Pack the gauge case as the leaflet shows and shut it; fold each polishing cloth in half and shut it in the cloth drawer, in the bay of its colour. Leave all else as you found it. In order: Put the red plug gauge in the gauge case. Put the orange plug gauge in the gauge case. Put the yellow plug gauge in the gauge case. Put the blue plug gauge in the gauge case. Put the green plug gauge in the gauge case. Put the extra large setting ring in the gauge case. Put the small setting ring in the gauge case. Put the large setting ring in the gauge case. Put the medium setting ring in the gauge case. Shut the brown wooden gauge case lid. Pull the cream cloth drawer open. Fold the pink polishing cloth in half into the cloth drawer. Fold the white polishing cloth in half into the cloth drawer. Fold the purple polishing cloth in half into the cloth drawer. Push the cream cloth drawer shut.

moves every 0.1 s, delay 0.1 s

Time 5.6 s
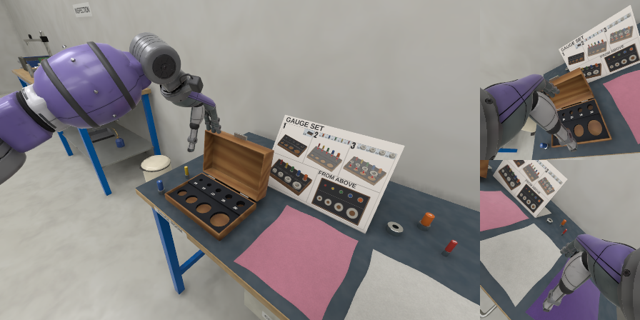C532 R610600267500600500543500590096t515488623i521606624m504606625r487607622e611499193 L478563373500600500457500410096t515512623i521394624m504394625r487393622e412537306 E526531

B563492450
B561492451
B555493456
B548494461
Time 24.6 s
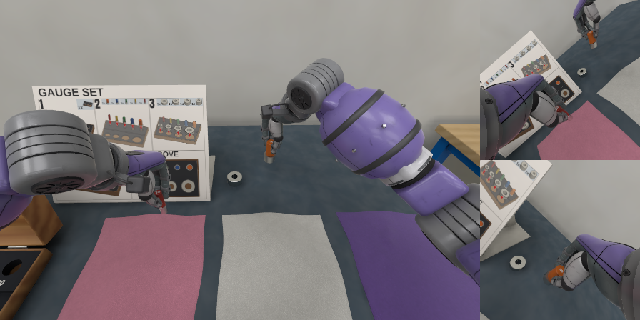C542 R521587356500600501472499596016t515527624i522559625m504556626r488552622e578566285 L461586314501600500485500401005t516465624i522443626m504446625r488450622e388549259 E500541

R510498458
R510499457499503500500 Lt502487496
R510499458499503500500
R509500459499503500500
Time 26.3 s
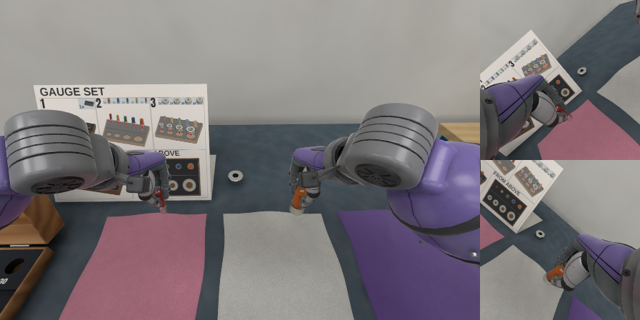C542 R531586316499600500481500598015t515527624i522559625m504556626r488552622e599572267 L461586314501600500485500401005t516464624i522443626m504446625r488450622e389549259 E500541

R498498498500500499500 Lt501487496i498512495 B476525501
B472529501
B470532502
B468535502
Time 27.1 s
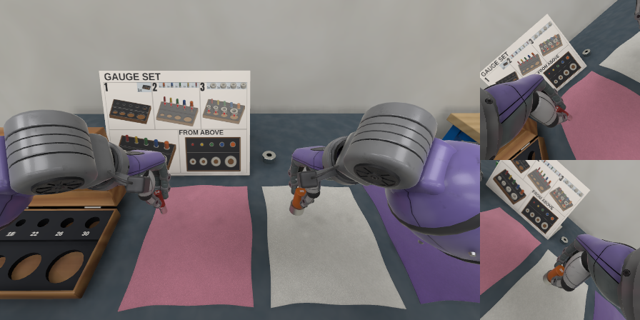C542 R531585316500600500481500598015t515527624i522559625m504556626r488552622e600572269 L461586314501600500485500401005t515465624i521444626m504446625r488450622e390549261 E500541

B479522501
B485516501
B491510501
L501500501
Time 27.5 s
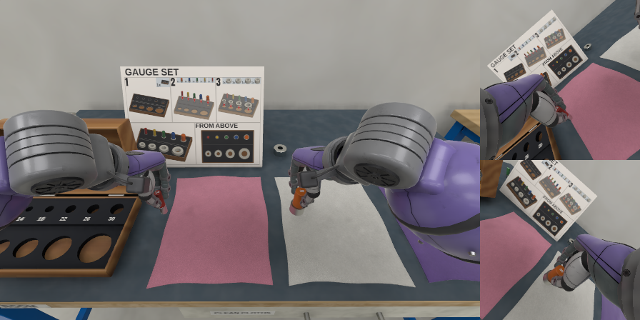C542 R531585316500600500481500598015t515527624i522559625m504556626r488552622e599572268 L461586314501600500485500401005t515465624i521444626m504446625r488450622e389549260 E500541

B500502500
B500504499
B500509500
Rt503520494i498486495m501492496 B500513500
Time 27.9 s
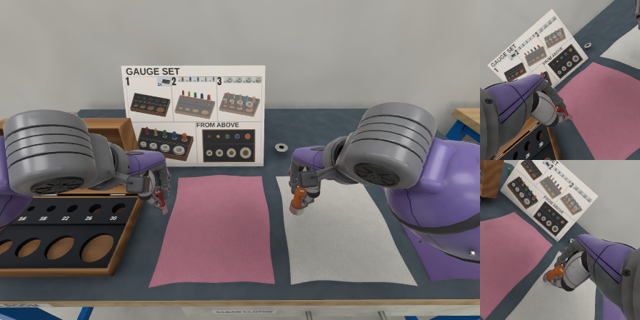C542 R531586316500600500481500598015t515527624i522559625m504556626r488552622e598572267 L461586314501600500485500401005t515465624i521444626m504446625r488450622e388549259 E500541

B500516500
B500518500
B500521500
B500523500
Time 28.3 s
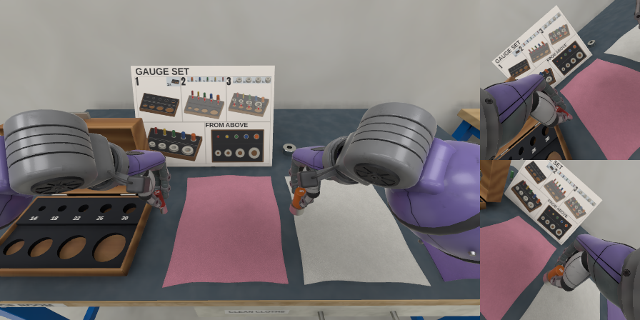C542 R531586316500600500481500598015t517527624i520560626m504555626r488552622e599572267 L461586314501600500485500401005t515465624i521444626m504446625r488450622e389549259 E500541

Rt500520494m501493497 B500526500
B500529500
L500500500 B500531500
B499533501
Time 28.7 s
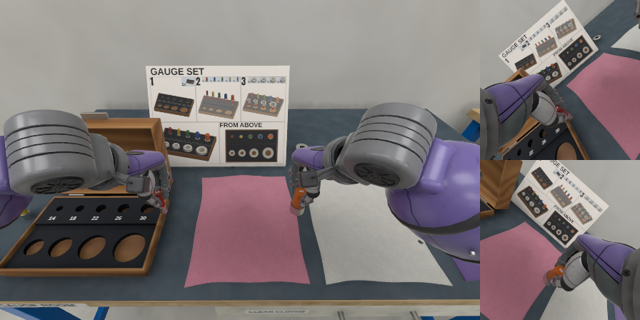C542 R531586316500600500481500598016t517527624i520560626m504555626r488552622e600572267 L461586314501600500485500401005t515465624i521444626m504446625r488450622e390549259 E500541

B499535501
Rt499520494 B500536500
B501537500
B500538500
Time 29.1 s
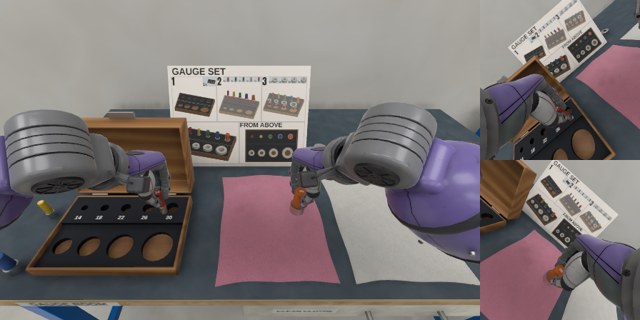C542 R531585316500600500481500598016t517527624i520560626m504555626r488552622e601572268 L462586314501600500485500401005t515465624i521444626m504446625r488450622e391549259 E500541

B500539500
B500539500
B500540500
B500539500
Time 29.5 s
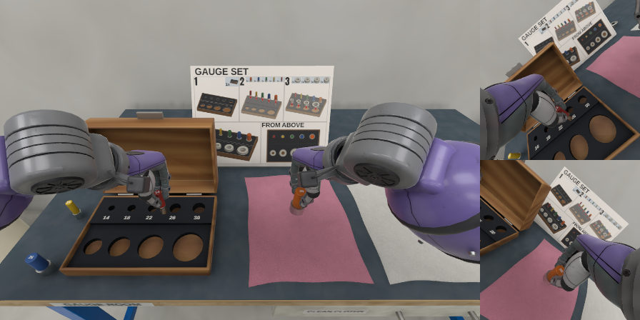C542 R531585316500600500481500598016t516527624i520560626m504555626r488552622e601572268 L462586314501600500485500401005t515465624i521444626m504446625r488450622e391549259 E500541

Rt498520494 B500539500
B500538500
B500538500
B500537500
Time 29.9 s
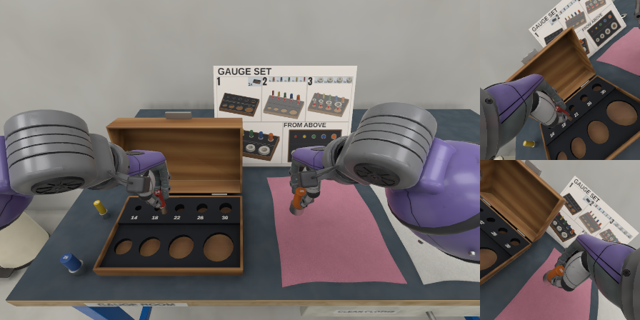C542 R531586316500600500481500598016t515527624i520559626m504555626r488552622e600572268 L461586314501600500485500401005t515465624i521444626m504446625r488450622e390549259 E500541

B500534501
B500532501
B500531500
B500529500
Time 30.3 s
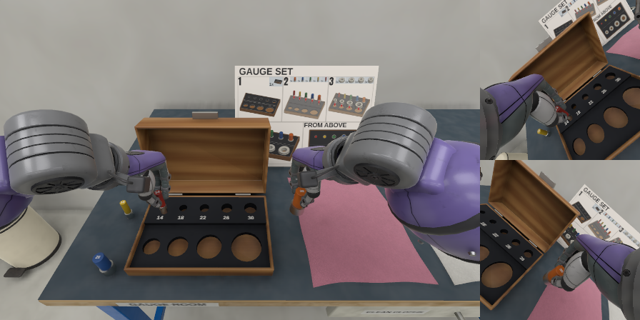C542 R531586316500600500481500598016t515527624i520559626m504556626r488552622e600572268 L461586314501600500485500401005t515465624i521444626m504446625r488450622e390549259 E500541

B500526500
B500523500
B500521500
B500518500
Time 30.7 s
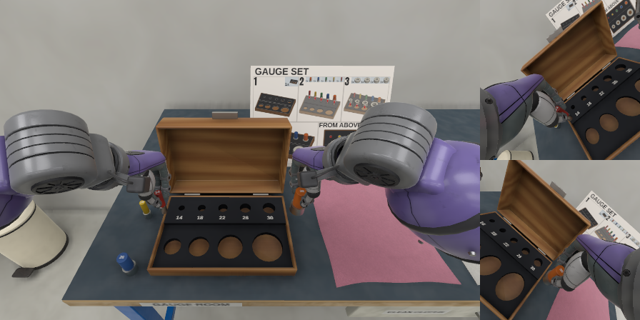C542 R531586316500600500481500598016t515527624i520559626m504556626r488552622e600572268 L461586314501600500485500401005t515465624i521444626m504446625r488450622e390549259 E500541

B500515500
B500512500
B500509500
B500505500
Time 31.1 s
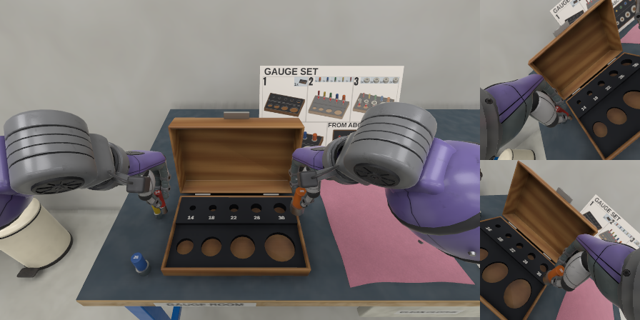C542 R531585316500600500481500598016t515527624i520559626m504556626r488552622e599572267 L462586314501600500485500401005t515465624i521444626m504446625r488450622e389549259 E500541

hold
hold
hold
hold
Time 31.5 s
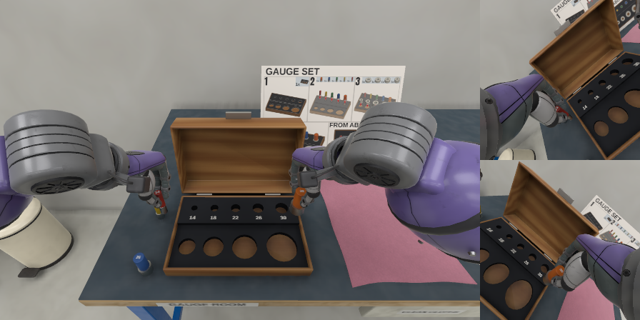C542 R531586316500600500481500598016t515527624i520559626m504556626r488552622e598572267 L461586314501600500485500401005t515465624i521444626m504446625r488450622e388549259 E500541

hold
E500504
E500513
E500520
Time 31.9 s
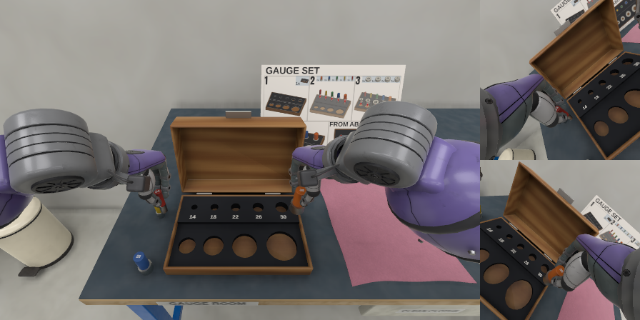C542 R531585316500600500481500598016t515527624i520559626m504556626r488552622e598572268 L461586314501600500485500401005t515465624i521444626m504446625r488450622e388549259 E500542

E500517
hold
hold
hold
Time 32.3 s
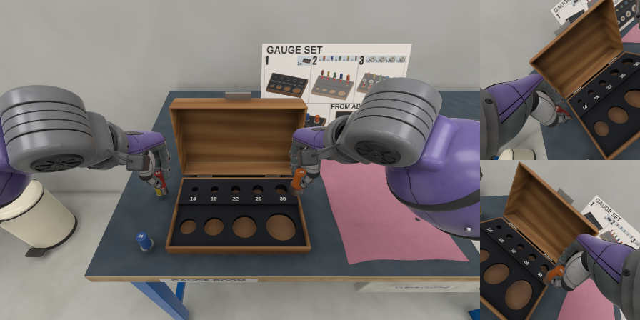C546 R531584317500600500481500598016t515527624i520559626m504556626r488552622e598570268 L461584315501600500485500401005t515465624i521444626m504446625r488450622e388548260 E500546

Lt503487496m501503498
hold
hold
L501501501500499500500
L503502503500497500500
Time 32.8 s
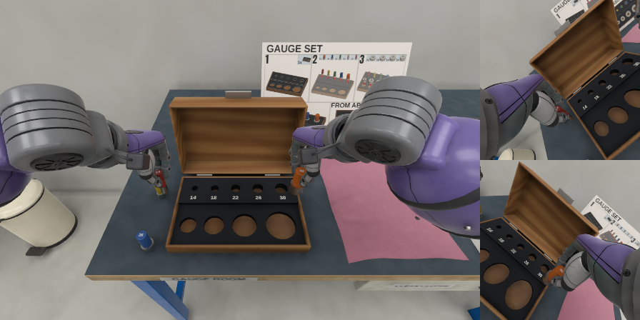C546 R531584317500600500481500598016t515527624i520559626m504556626r488552622e598570268 L461584315501600500485500401005t516465624i521444626m504446625r488450622e388547260 E500546

L505504506501495500500
L506505508501493501500
L508505509501491501500
L510505510501489501500
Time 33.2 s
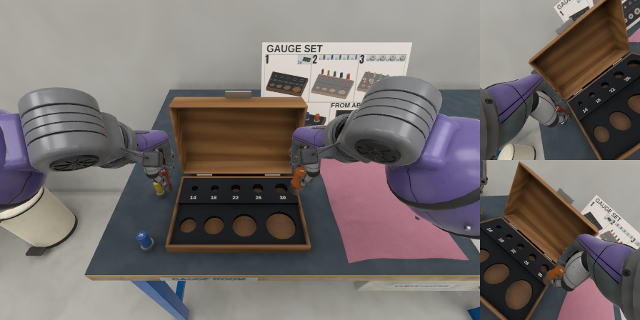C546 R531584317500600500481500598016t515527624i520559626m504556626r488552622e598570268 L463586317500600501492501400005t516465624i521444626m504446625r488450622e391550263 E500546

L511506511502489501500
L512507512502489501500
L512507512501489501500
L511507512501488501500
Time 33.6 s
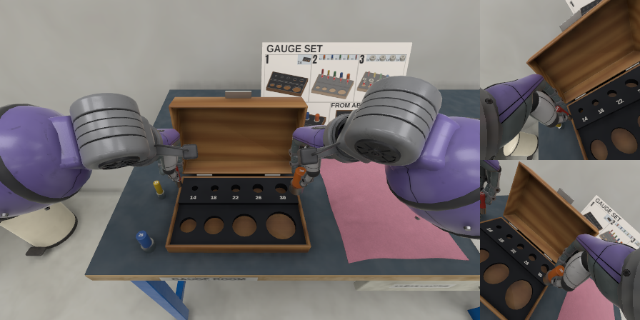C546 R531584317500600500481500598016t515527624i520559626m504556626r488552622e598570268 L468589322499600503508503400005t516465624i521444626m504446625r488450622e399554271 E500546

L511508512502489501500
L510511511502490500500e517503513
Rt498519494i500486494 L506515508501494500500e509498508
L503518506e504500503
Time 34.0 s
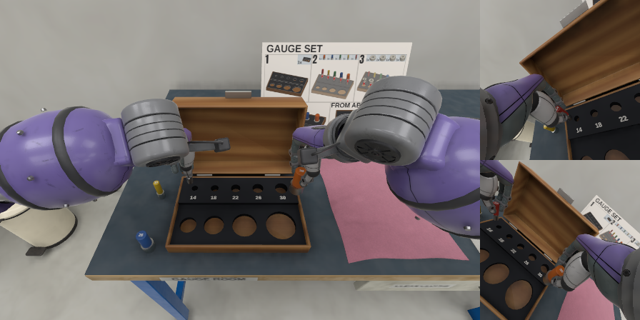C546 R531584317500600500481500598016t515527624i520559626m504556626r488552622e598570268 L472592327498600504525505403005t516465624i521444626m504446625r488450622e408556278 E500546

L501515503m500502500
L500511501
Rt501521495i499488496m500492496 L500505500
hold
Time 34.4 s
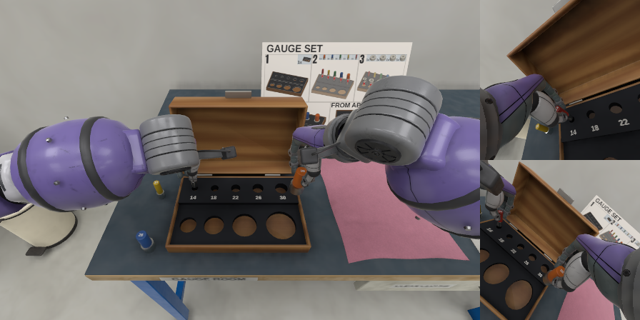C546 R531584317500600500481500598016t513526624i521558625m504556626r488552622e598570268 L473599329497600504526505404005t516465624i521444626m504446626r488450622e409557279 E500546

Rt502521495
hold
L500500500
Rt503520494i499487495 L501501499502500503500
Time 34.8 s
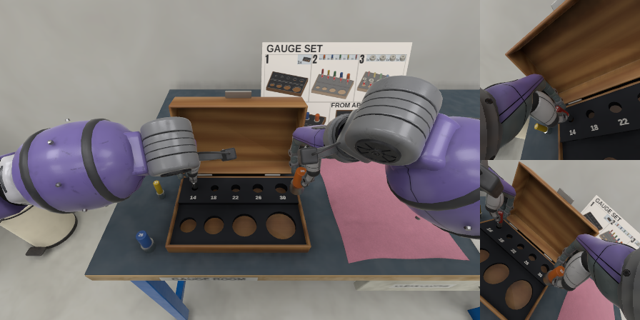C546 R531584317500600500481500598016t513527625i521558625m503556626r488552622e598570268 L473599329497600504526505404005t516465624i521444626m504446626r488450622e409557278 E500546

L501502498503500505500e505496505
L502502498
L500502499501500501500e500493503
hold
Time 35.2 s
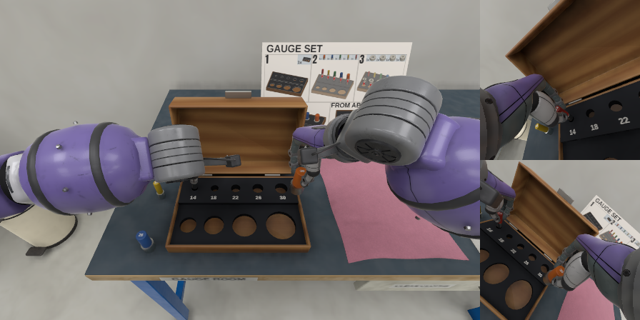C546 R531584317500600500481500598015t514527625i522558625m503556626r488552622e598570268 L473600328493599507526509404005t516465624i521444626m504446626r488450622e410556280 E500546

L500501500
L500503500
L500504500t501487496m500503498
Rt504520494 L500503500
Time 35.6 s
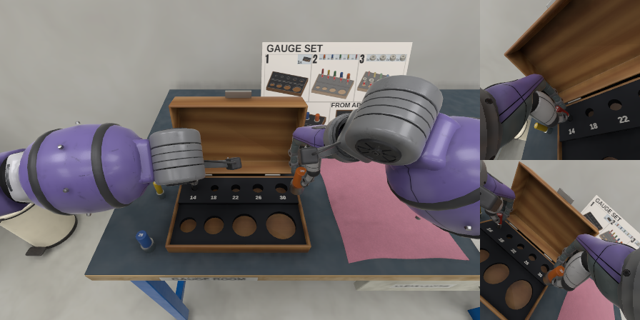C546 R531583317500600500481500598015t514527625i522558625m503556626r488552622e598570268 L473601328493599508526509404005t516465624i521444626m504446626r488450622e410555280 E500546

L500503500
L500504499
L500504499
L500503500
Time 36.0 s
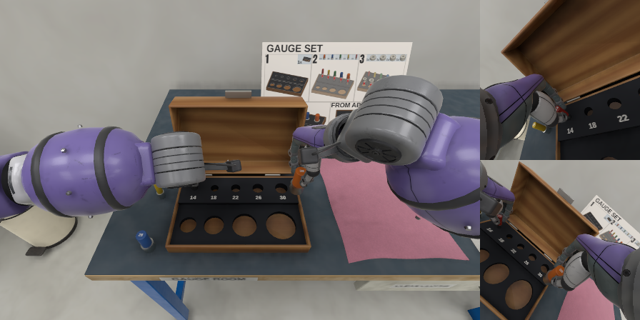C546 R531583317500600500481500598015t515527625i522559626m504555626r488552622e598570268 L473602328493599508526509404005t516465624i521444626m504446625r488450622e410556280 E500546

L499503500
L499503500
L500503500
L500503500
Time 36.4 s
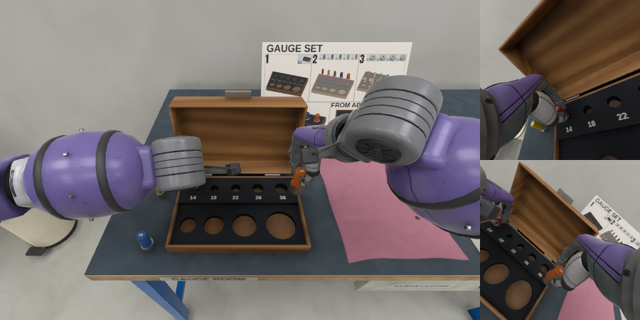C546 R531583317500600500481500598015t515527625i522559626m504555626r488552622e598570268 L473604328493599508526509404005t516465624i521444626m504446625r488450622e410556279 E500546

L500503500
L500503500
L500503500
L500504500
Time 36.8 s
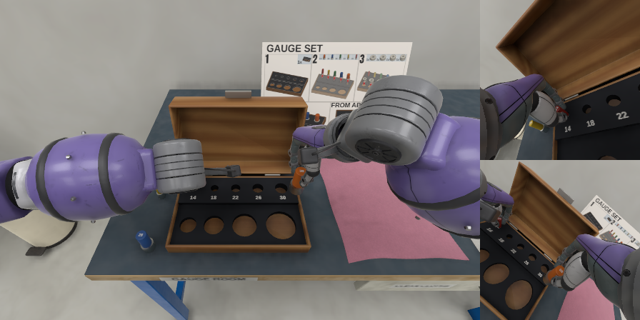C546 R531583317500600500481500598015t515527625i522559626m504555626r488552622e598570268 L473605328493599508526509404005t516465624i521444626m504446625r488450622e410557279 E500546

L500505500
L500500500
hold
L500500500
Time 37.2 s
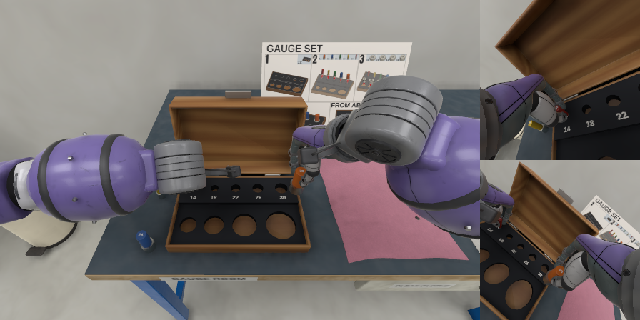C546 R531583317500600500481500598015t515527625i522559626m504555626r488552622e598570268 L473605328493599508526509404005t515465624i521444626m504446625r488450622e410557280 E500546

hold
hold
hold
Lt501492497i499507497m500502499
Lt500498500i500502500m500501500
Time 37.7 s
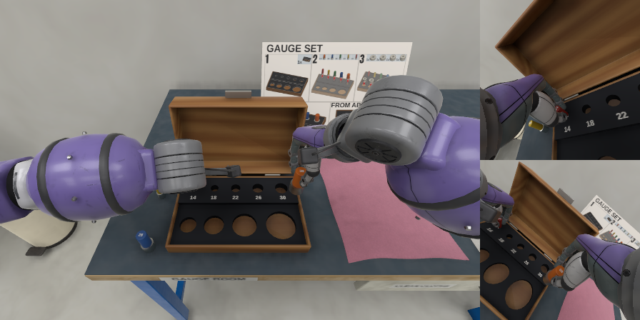C546 R531583317500600500481500598015t515527625i522559626m504555626r488552622e598570268 L473605328493599508526509404005t515465624i521444626m504446625r488450622e410557279 E500546

Lt500501500i500499500m500499500r500499500
Lt500501500i500499500m500498500r500498500
Lt500502500i500498500m500497500r500497500
Lt500502500i500497500m500497500r500497500
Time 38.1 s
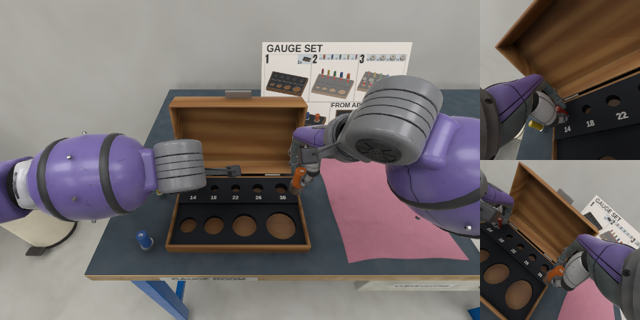C546 R531583317500600500481500598015t515527625i522559626m504555626r488552622e598570268 L473605328493599508526509404008t515466624i521442626m504445625r488449622e410557279 E500546

Lt500506500i500492500m500491500r500492500
Lt500511500i500488500m500487500r500481501
Lt500509500m500488500r500483500
Ri498486494
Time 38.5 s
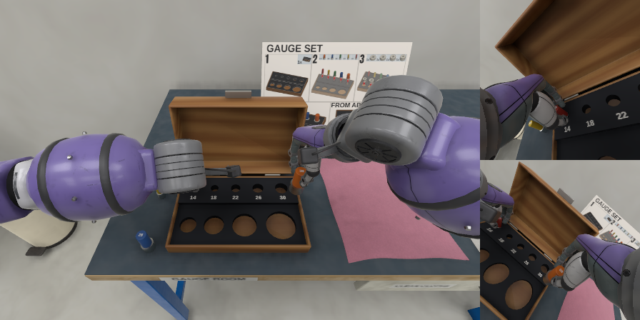C546 R531583317500600500481500598015t515527625i522559626m504555626r488552622e598570268 L473605328493599508526509404022t515472625i521434626m503436625r488439622e410557279 E500546

hold
hold
hold
hold
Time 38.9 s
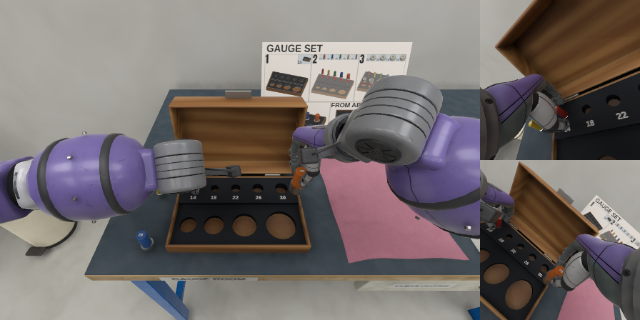C546 R531583317500600500481500598015t516527625i521559625m504555626r488552622e598570268 L473605328493599508526509404034t515478624i522429626m503429625r488429622e410557279 E500546

hold
hold
Rt500521494 L500499500
R499500501500501500500 L500496500
R498501503500503500500 L500491500
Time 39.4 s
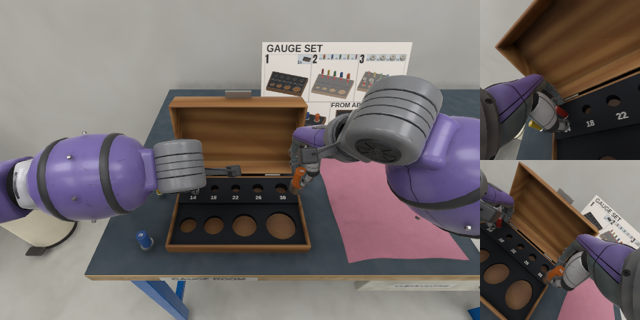C546 R531583317500600500481500598015t516527625i521559625m504555626r488552622e598570268 L473605328493599508526509404034t515478624i522429626m503429625r488428622e410557279 E500546

R498503505501506500500 L500484500
R497505507501508499500 L498478499
R497506509500509499500 L494477499499502500500
R496506510501510499500 L488478499499504500500
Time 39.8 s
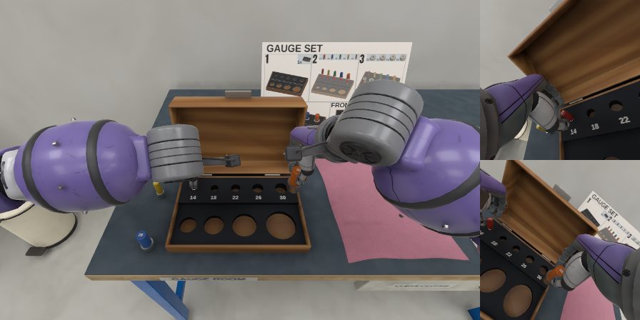C546 R530585320501600501490499600015t515527625i521559625m503555626r488552622e596571270 L473597328493599508526509404034t515478624i522429626m503429625r488428622e410554280 E500546

R496506510501511499500 L479486498498507498500
R496506510501511499500 L471491498497509497500
R495507510501510499500 L468495497496510497500
R495507511501510499500 L468497497496511498500
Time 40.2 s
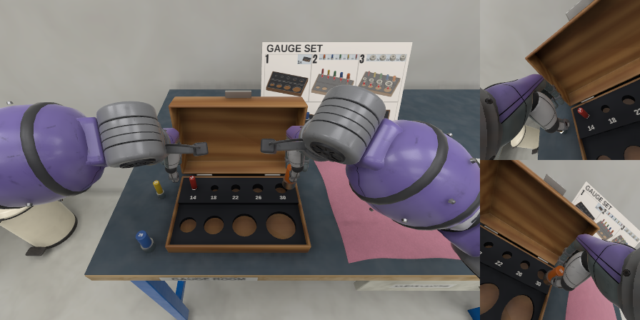C546 R528588324502600502506498600015t515527625i521559625m503555626r488552622e590573273 L463592327496600505515505401034t515478624i522429626m503429625r488428622e400549274 E500546

R496509510501510499500 L470500498496511498500
R497511509501509500500 L475504499497509498500
R498517507 L484511501
R499518505 L494516502500501499500
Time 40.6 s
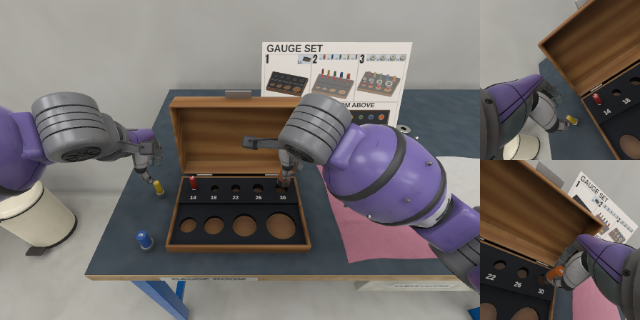C546 R527593328503600502520497598015t515527625i521559625m503555626r488552622e584575275 L451593326499600500501500400034t515478624i522429626m503429625r488428622e389545261 E500546

R500515503 L499514502
R500508501 L500509502
R500503499 L500504501
hold
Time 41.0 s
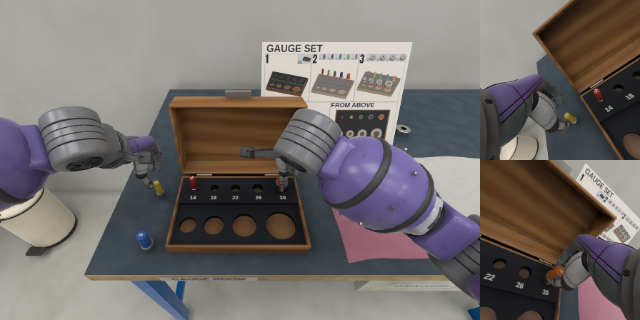C546 R527598329503600502520497598015t515527625i521559625m503555626r488552622e584578273 L451598327500600500500500400034t515478624i522429626m503429625r488428622e388546259 E500546

hold
hold
R501500501499500501500
R502500502497501502500
R502501502
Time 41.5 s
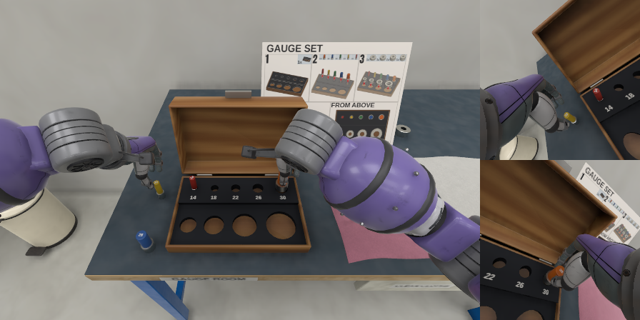C546 R527599329502600501520498598015t515527625i521559625m503555626r488552622e585578273 L451598327500600500500500400034t515478624i522429626m503429625r488428622e388546259 E500546

R501501500499500501500t499521494
R500501499
R500501500
R500502500
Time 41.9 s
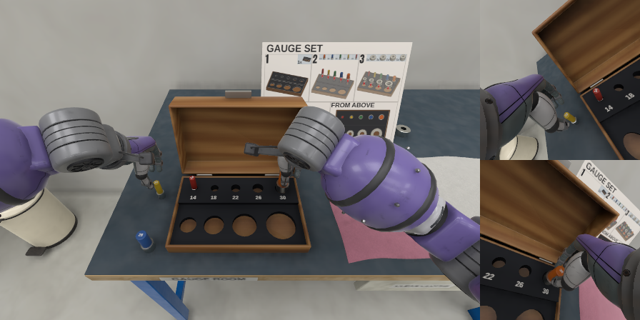C546 R527599330501600499520500598015t514527625i521559625m503555626r488552622e585578273 L451598327500600500500500400034t515478624i522429626m503429625r488428622e388546259 E500546

R500503500
R500503500
R500503500
R500503500
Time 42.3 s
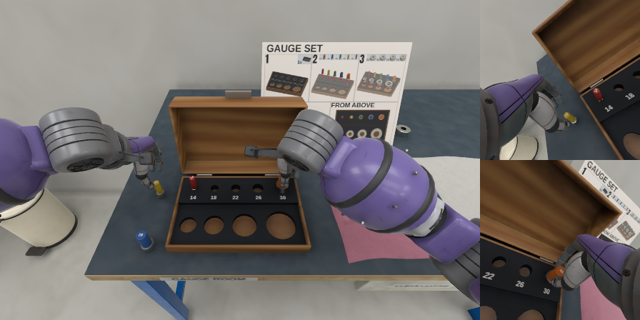C546 R527601330501600499520500598015t514527625i521559625m503555626r488552622e585578272 L451598327500600500500500400034t515478624i522429626m503429625r488428622e388546259 E500546

R500503500
R501503500
R500503500
R500503500
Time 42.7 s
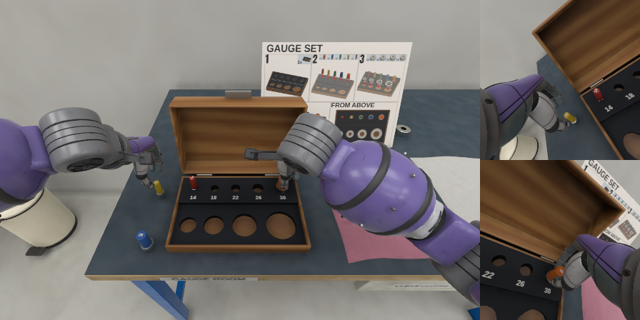C546 R527602330501600499521501598015t514527625i521559625m503555626r488552622e585579272 L451598327500600500500500400034t515478624i522429626m503429625r488428622e388546259 E500546

R499503500t502521494
R500503500e502498501
R500503499
R501503500
